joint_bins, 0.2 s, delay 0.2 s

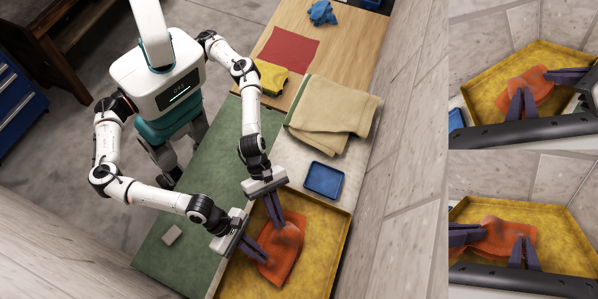R joints 108 32 -98 63 -93 49 -159, 769 -203 410, 76 21 -62, 26 -97 0, 8. L joints 113 -11 -106 37 -88 53 -144, 738 -98 432, 74 -24 -63, -30 -95 0, 7. Torso joints 394. Base. Camera 753 -332 1298, -32 30 -90, 69 72 -1

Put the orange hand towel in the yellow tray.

128 128 128 127 129 129 127 9 127 129 127 130 127 127 130 10 128 128 128 128
